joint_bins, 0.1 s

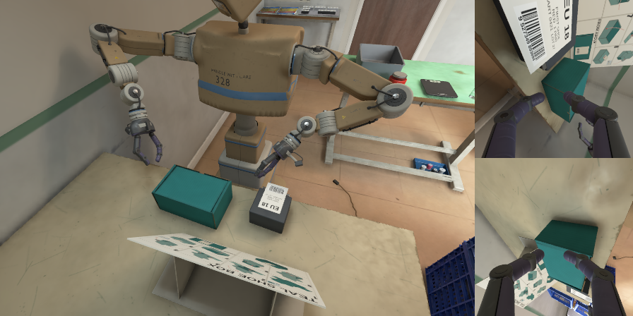R joints 117 46 -123 115 -35 -7 -19, 482 -190 162, 46 41 -79, -89 18 -43, 29, tips 0 -23 146, 0 22 147. L joints 78 68 -122 140 13 -38 -97, 375 185 108, 66 -51 -54, 58 -10 81, 28, tips 0 23 146, 0 -22 146. Torso joints 477. Base. Camera 908 323 735, -66 -27 -70, -36 93 -3

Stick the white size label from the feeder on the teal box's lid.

130 118 126 118 124 138 105 58 128 128 128 128 128 128 102 134 122 110 164 174 101 56 128 128 128 128 128 128 128 128 128 128
